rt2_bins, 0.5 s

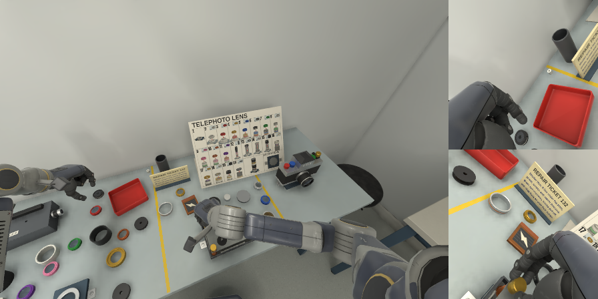R 382 28 73, 0 0 -100, 86 51 0, 9, tips 9 33 123, 26 56 125, 7 60 125, -10 43 56, -22 42 51. L 482 399 192, 0 0 -100, -99 17 0, 21, tips 15 -22 125, 15 -72 126, 6 -44 74, -10 -40 66, -21 -39 60. Base. Camera 114 -7 702, 70 -8 -71, -11 -99 0

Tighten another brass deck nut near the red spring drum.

0 128 128 128 128 128 128 212 116 97 142 136 144 135 127 145 135 128 128 130 128 127 130 128 128 128 128 128 128 199 128 128 128 128 128 128 128 128 128 128 128 128 128 128 128 128 128 128
